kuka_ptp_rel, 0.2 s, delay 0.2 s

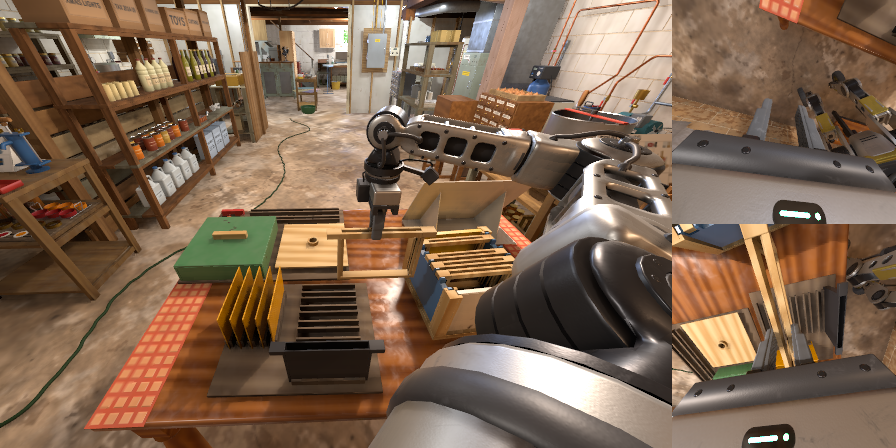R joints 111 92 -105 115 -88 96 -23, 333 -423 331, 1 1 -100, -73 68 0, 21. L joints 96 50 -92 112 -85 91 23, 410 191 329, 0 0 -100, -63 -77 0, 34. Torso joints 469. Base. Head -46 36. Camera 101 -63 646, 57 -58 -58, -72 -70 0

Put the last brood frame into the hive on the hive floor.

R: PTP_REL {A1 1.49, A2 4.03, A3 0.64, A4 -5.13, A5 -2.20, A6 2.30, A7 -9.65}
R: GRIP(0.0)
